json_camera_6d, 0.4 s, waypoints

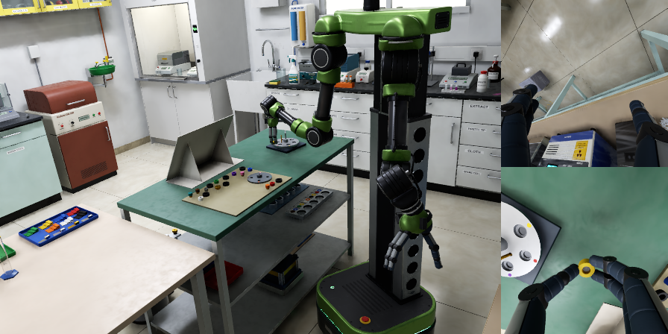R 134 -146 2352, 10 93 36, -20 38 -90, 13, tips 0 -15 145, 12 15 146, -12 16 146. L 451 267 1167, -4 100 2, 98 3 18, 126, tips 0 75 145, 12 -74 147, -12 -74 147. Base. Camera 848, -9 -92 -37
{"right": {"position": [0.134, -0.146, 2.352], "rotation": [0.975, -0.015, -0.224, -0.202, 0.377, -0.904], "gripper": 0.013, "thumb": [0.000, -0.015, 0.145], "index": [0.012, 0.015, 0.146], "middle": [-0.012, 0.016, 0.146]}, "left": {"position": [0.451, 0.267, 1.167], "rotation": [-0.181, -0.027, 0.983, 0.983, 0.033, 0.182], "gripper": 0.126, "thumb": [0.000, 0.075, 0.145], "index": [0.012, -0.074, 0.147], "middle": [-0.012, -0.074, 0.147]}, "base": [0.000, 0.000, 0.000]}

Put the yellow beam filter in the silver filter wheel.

{"right": {"position": [0.204, -0.179, 2.436], "rotation": [0.950, 0.021, -0.313, -0.297, 0.383, -0.875], "gripper": 0.000, "thumb": [0.000, -0.007, 0.142], "index": [0.012, 0.008, 0.144], "middle": [-0.012, 0.008, 0.143]}, "left": {"position": [0.451, 0.267, 1.167], "rotation": [-0.182, -0.028, 0.983, 0.983, 0.032, 0.182], "gripper": 0.126, "thumb": [0.000, 0.075, 0.145], "index": [0.012, -0.074, 0.147], "middle": [-0.012, -0.074, 0.147]}, "base": [0.000, 0.000, 0.000]}
